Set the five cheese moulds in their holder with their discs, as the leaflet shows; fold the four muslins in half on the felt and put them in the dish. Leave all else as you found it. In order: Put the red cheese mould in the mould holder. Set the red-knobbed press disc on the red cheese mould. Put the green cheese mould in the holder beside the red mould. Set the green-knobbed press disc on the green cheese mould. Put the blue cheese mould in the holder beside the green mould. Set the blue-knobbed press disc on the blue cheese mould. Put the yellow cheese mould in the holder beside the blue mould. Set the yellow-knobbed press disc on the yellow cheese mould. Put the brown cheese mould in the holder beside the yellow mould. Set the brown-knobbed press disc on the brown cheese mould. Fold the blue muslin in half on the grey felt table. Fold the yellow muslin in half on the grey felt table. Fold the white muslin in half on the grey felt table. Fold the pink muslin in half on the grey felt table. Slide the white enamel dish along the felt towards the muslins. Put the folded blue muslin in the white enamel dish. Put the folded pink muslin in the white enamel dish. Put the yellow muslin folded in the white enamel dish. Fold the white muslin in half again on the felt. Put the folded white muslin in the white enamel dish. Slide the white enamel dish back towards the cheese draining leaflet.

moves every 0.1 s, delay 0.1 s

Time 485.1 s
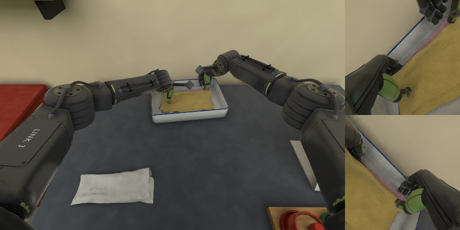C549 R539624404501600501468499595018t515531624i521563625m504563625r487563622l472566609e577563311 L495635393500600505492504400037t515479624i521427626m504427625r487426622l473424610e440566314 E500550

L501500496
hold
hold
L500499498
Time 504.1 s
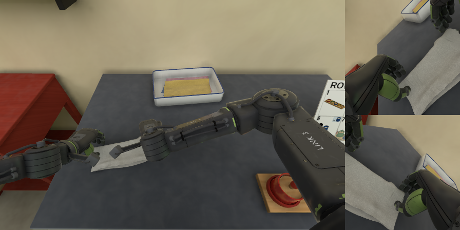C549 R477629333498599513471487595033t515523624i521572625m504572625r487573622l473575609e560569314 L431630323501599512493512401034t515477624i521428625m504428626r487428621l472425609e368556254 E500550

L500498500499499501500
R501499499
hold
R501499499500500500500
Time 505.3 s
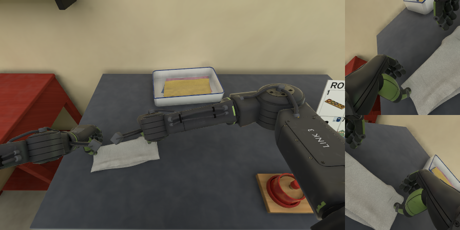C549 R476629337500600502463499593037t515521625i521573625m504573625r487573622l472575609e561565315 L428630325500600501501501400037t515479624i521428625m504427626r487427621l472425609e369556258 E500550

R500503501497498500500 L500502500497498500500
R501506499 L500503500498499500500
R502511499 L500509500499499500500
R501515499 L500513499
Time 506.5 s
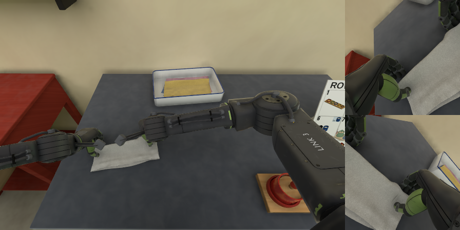C549 R475636337500600498461502592029t514524625i521568625m504568625r487568622l472569609e561570314 L427637325500600498505498400028t515475624i521430626m504432626r487432622l472430609e370558261 E500550

R503501496r500494499l501495500 L501501494t502482495i500511497m500505498r500505500l500504500
R503501496t502511497i500497499m500498499r500495500l500495500 L501501495t502481494i500513497
R503501496t502517495i500492498m500496498 L501500495t501487496
R503501496t502521493i499490497m500494498 L501499495i500505499m500504499r500502500l500503500
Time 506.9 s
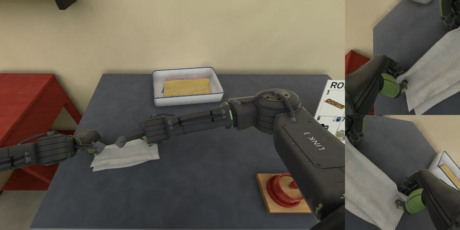C549 R476636335501600497461503592016t515531624i521562625m504563625r487560622l472562609e561569314 L428637324500600497505497400003t517457620i521441623m504437624r487438622l472436609e370558261 E500550

R502500496r500499500 L501499495t500496499i500505499r500502500
Rt501510497r500498500l500499500 Lm500503500r500502500l500503500
Rt502507498i500493498 Lt500495499i500506499m501503500r500502500
R502500498t502505499l500498500 Lr500502500l500502500
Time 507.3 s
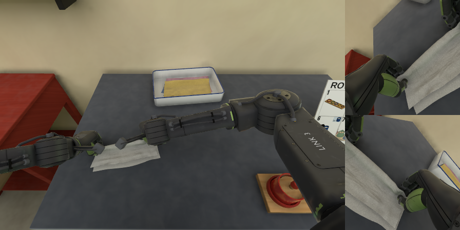C549 R476636335500600498461502592003t515542621i520560624m504559624r487558622l472560609e561569314 L428637322500600497505497400001t517456620i521441624m504439624r487441622l472439609e370558260 E500550

Rt501503499i500494499m500498500r500498500 Lr500502500l500502500
Rt501501500i500496499m500499500 Lt499498500m500503500r500503500l500503500
Rt501500500l501499500 Lt499499500i499505499
Rt501507498i500493498m500498500r500499499 Lt500493498i499508498m500504499
Rt502512495i500491497m500496499 L501500498t500491496i499508497m500505498r500501500
R501500498 L501500497t500490496i500509497r500501500l501501500
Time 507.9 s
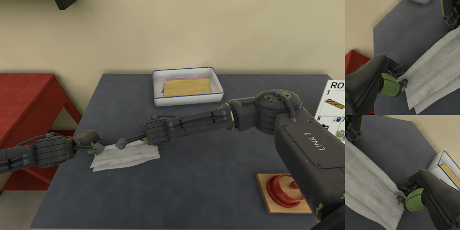C549 R476636334500600498461502592004t515540622i521559625m504559624r487556622l473558609e562569314 L428637322500600498505498400001t517457621i521442625m504440625r487444622l472442609e370558260 E500550

Rt502512496i499491497r500499500l500499500
R502500497t501510496 Lr500501500
Ri499491497 L501500497l500501500
Rt501510496i499490497m500496499r500498500l500499500 Lt500490496m500505498r500501500
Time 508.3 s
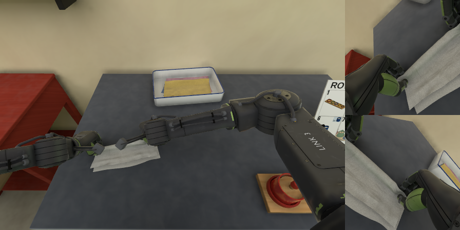C549 R476636334500600498461502592000t515543621i521559625m504558624r487555622l473557609e562569314 L428637322500600498505498400000t517456621i521442625m504441625r487445622l473443609e370558259 E500550

hold
R502500498
Rt502511496i500490497m501495498l500499500 Li499510496
hold
Ri500489497
Rr501498500l500499500 Li499510497
R501499498t501512495i499489496 L500499498
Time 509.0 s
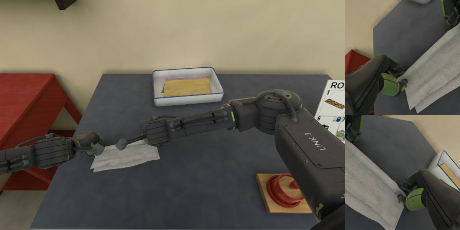C549 R477636334500600498461502592000t516543622i521558625m505557625r487554622l473555609e562569314 L428637322500600498505498400000t517456621i521441625m504441625r487446622l472444609e370558259 E500550

R501497498m500495498 L500497498
R501493499 L501493498m501505498
R501489500 L501489499t500489496i499510496r500501500l500501500
R501488499 L501488500
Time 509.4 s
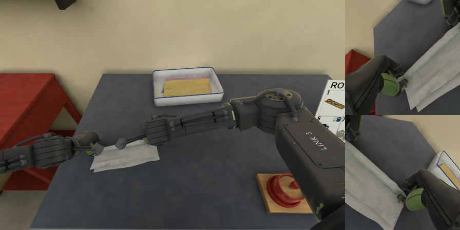C549 R477635334501600498461502592000t516543622i521557625m505557625r488553622l472554609e562568314 L428635321500600497505497400000t517457621i521442625m504442624r487446622l472444609e370557259 E500550

R501488499 L501487500
R501488499 L501487499
R501488499 L502488498i500511496
R502488499 L502488498
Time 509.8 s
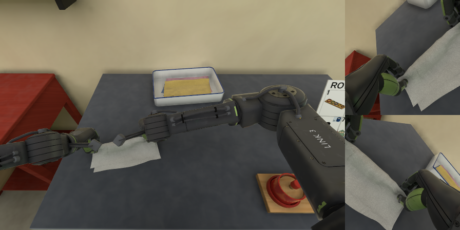C549 R477630334500600498461502592000t516543622i521557625m504557625r488553622l472554609e563566314 L428630321500600497505497400000t517456622i520441625m504442625r487447622l472445609e369556257 E500550

R503488499 L502487499
R502489498 L502489499
R502491498 L502492498
L501495499
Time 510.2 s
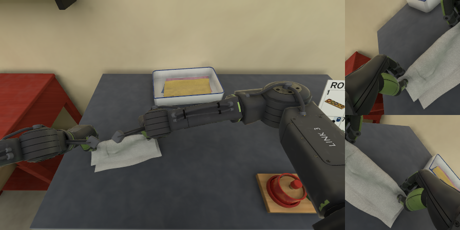C549 R477625333500600498461502592000t516543622i521557625m504557625r488553622l472554609e563564315 L428626321500600497505497400000t517456622i521441625m504442625r487447622l472445609e369555256 E500550

L501497499
hold
hold
R501497500 L501498500
R502492501 L502492501
